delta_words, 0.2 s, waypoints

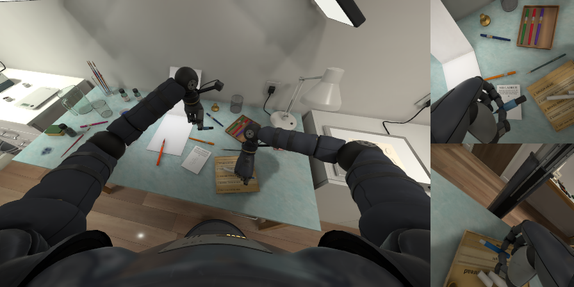R 137 635 250, 0 100 0, -23 0 -97, 0, tips 17 37 105, 19 58 107, 7 45 63, -10 43 56, -22 42 51. L -60 475 393, 9 81 -57, 3 -58 -82, 0, tips 17 -36 106, 19 -56 108, 6 -45 63, -10 -43 56, -21 -39 52. Base. Head 0 55. Camera 700, 0 82 57, 100 0 0

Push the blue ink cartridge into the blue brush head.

R left 4 up 15 away 12 tipnear 1 cw 17 tipleft 1t501505498i500495497m500500500r500500500l500500500 L right 0t501495498i501506497m500500500r500501500l501500500 B500500500
